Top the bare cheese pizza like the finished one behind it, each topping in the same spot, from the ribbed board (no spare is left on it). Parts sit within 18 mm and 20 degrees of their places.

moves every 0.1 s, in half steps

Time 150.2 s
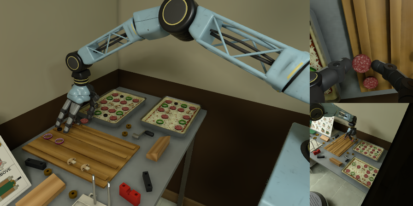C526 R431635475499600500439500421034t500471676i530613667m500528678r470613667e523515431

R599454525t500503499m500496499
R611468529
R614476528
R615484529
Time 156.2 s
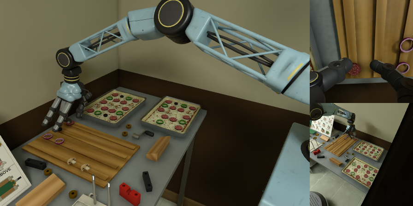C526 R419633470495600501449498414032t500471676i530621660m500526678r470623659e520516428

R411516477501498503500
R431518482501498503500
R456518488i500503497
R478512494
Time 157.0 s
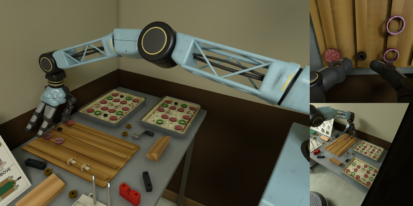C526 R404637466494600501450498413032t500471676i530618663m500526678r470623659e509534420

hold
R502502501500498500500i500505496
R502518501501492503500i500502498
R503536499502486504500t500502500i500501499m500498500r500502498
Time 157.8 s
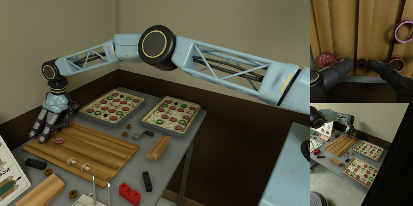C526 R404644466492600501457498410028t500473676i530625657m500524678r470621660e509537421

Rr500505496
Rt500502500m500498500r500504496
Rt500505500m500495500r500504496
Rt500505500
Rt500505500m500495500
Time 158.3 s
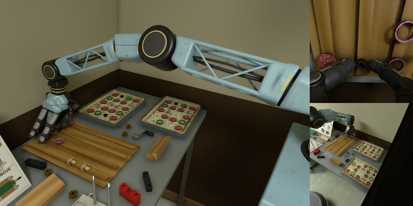C526 R404644466492600501457498410021t500477676i530625657m500521678r470620661e510537421

Rt500501500m500498500
Rt500502499i500496504m500496498r500502498
Ri500493506r500500499
Rt500504499i500493506m500495499r500499501
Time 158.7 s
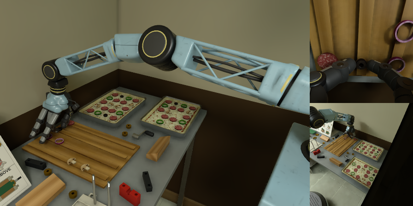C526 R404644466492600501457498410018t500478676i530620661m500519677r470617664e510537421

hold
Ri500495504r500501499
hold
R500498500
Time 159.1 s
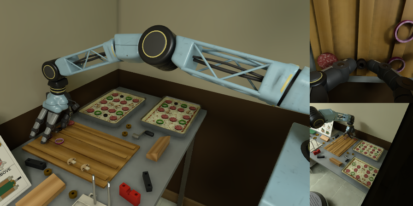C526 R404644466492600501457498410018t500479676i530615665m500519678r470617664e510537421

R500486500r500498502
R504472500
R529460506500504500500
R559460510500506500500t500502499i500500499r500501499e546410539
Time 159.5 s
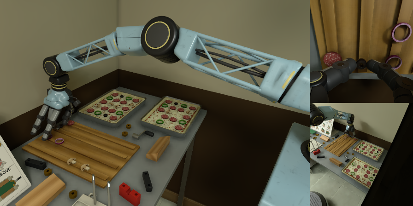C526 R408639466492600502456498410018t500479676i530614666m500519678r470615665e511531422

R589462518498508499500r500502498
R605472519497510498500i500499500r500502499
R613480521497512498500r500498501
R616486521497512498500
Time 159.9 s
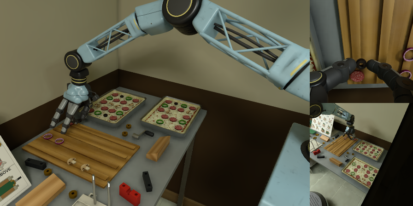C526 R429633470493600502449498414018t500479676i530613666m500519678r470615665e525509431

R618490522498510496500
R618492522498510496500r500498501
R614494520498510496500
R615494522497512498500
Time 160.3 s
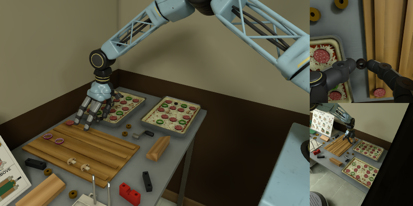C526 R452632475494600501443498418018t500478676i530613666m500519678r470612666e539495436

R615496522497512498500
R616498521498510496500
R616498521498510496500
R614498520498510499500
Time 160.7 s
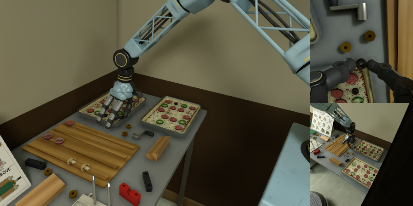C526 R476631479495600500437497422018t500478676i530613666m500519678r470612666e552485439

R615500522498512499500
R616504521498510496500
R616504521498510496500
R616506521497510498500
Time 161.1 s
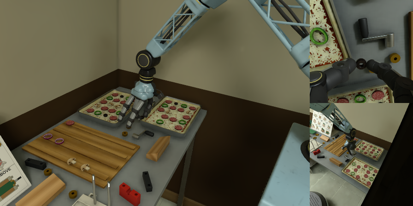C526 R497632483496600500432497427018t500478676i530613666m500519678r470612666e565478441

R617506523497512498500
R613510521497512498500
R604512518499510497500
R593514516499508497500
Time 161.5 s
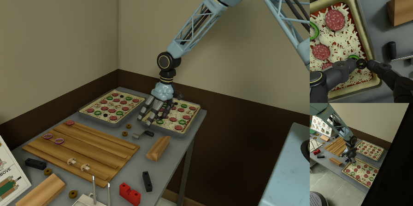C526 R522634488497600499426497433018t500478676i530613666m500519678r470612666e578474444

R572518513498506499500
R549520508498506499500
R523514504
hold
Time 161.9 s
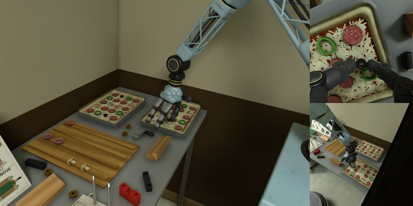C526 R531637489497600498424497435018t500478676i530613666m500519678r470612666e584475446

hold
hold
R500510500
R501520498t500502500m500497499
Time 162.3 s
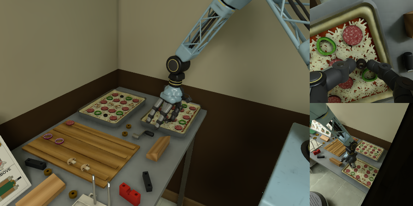C526 R531639489497600498424497435018t500478676i530613666m500519678r470612666e583475446

R501522498t500501500m500499500
R502512501t500499500m500501500
R500506500
R500504500t500499500m500501500
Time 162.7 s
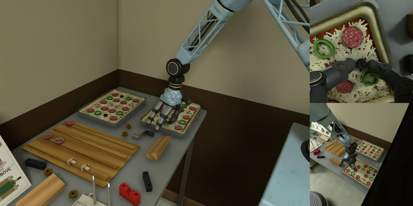C526 R531641489497600498424497435020t500477676i530613666m500521679r470612666e582477447

Rt500499500m500501500
Rt500497500m500503500
Rt500496500m500504500
Ri500504497r500504497
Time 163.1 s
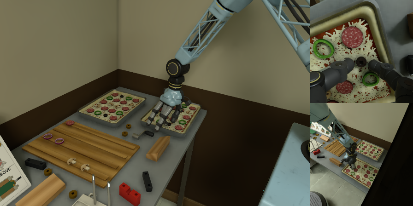C526 R531641489497600498424497435026t500474676i530613666m500524679r470612666e582477447

Ri500508495r500508494
R500498500i500509494r500509493
R500486500i500507495r500507494
R496472500i500503497r500505496
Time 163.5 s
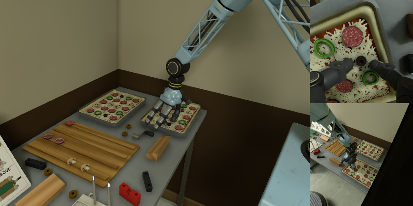C526 R531641489497600498424497435029t500473676i530622659m500525679r470621660e582477447

R473462498500496500500t500496499i500502498m500504499
R445460495500492500500t500493500m500507500r500502499
R415468494502490501500t500490500m500510500
R400476491502490501500i500501499m500507500
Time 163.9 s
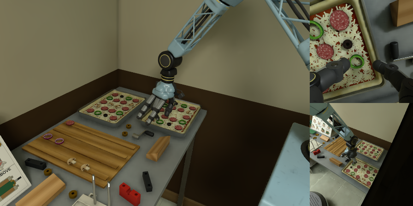C526 R518633488497600499428497431044t500466676i530624658m500533679r470625657e579474444

R393484492502490501500
R389488491502490501500t500498500
R387490493503490502500
R389492491503490502500
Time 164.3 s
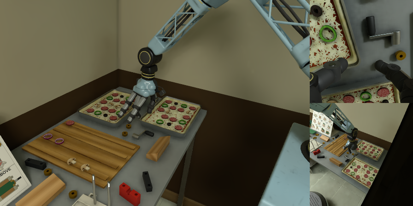C526 R496630487496600500433498426049t500463676i530625657m500535678r470624657e567478442

R390496493503488502500
R390498493503488502500
R390498493503490502500
R389498491503490502500
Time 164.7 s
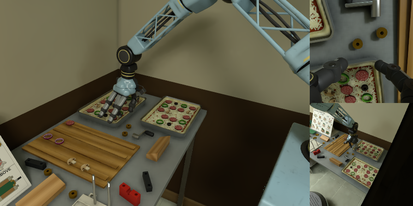C526 R473629485496600501438498421049t500463676i530625657m500535678r470624657e555485441

R389500491503490502500
R390502493502488504500
R390502493502488504500
R392504494502490504500
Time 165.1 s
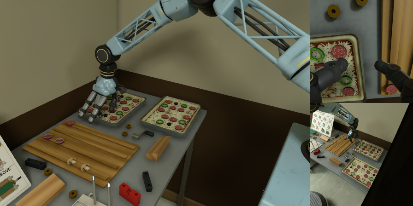C526 R451630483494600502445498416049t500463676i530625657m500535678r470624657e542495439

R390506493503490502500
R390508493503490502500
R391510491503490502500
R393514492502490504500
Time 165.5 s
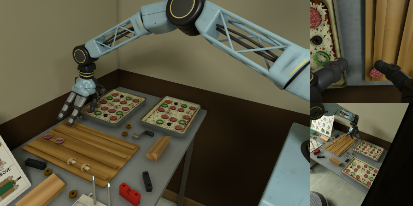C526 R428631482493600503451499413049t500463676i530625657m500535678r470624657e528511435

R399518493504490505500
R413522494504490505500
R438526495
R460526497502496501500
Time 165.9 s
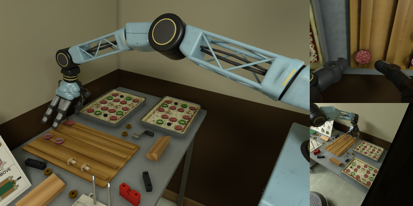C526 R412636480492600503456499410049t500463676i530625657m500535678r470624657e517529428

R481516500
hold
hold
hold
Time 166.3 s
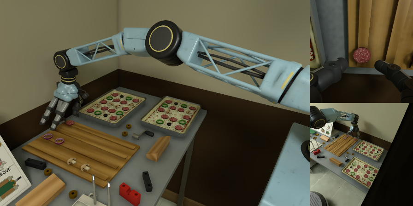C526 R411637481491600504457500410049t500463676i530625657m500535678r470624657e514534427

R501522498
R503540499501500503500t500502500m500498500
R503542499t500503499i500498502m500495499r500499501
R502526501t500502500i500501500m500498500r500500499
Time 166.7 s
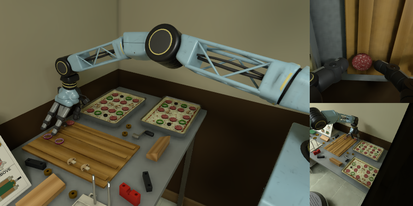C526 R411644480491599504457499410046t500464676i530624657m500533678r470624657e515536427

R500510500
R500504500r500502498
Rt500501500m500499500r500503497
Rt500505500m500495500
hold
